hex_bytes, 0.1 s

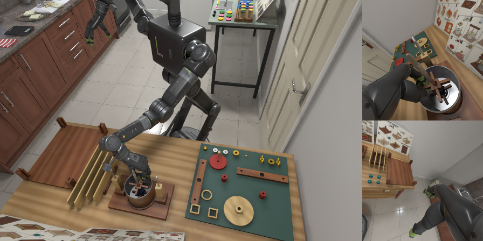R -473 606 1162, 0 100 0, -74 0 -67, 96, tips 15 -12 123, 21 106 124, 4 106 125, -13 107 122, -28 104 102. L -217 912 479, -1 99 -16, -100 1 9, 7, tips 14 -35 125, 24 -55 126, 7 -58 125, -10 -43 56, -22 -42 51. Base. Camera 1042, -3 74 67, 100 4 0

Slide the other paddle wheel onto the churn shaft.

800800800800800800000800800800800800800800800800800800800800800800800800800800800800E327FF80980C7FC7EE80B7FF7EA80B800800800800800800800800800
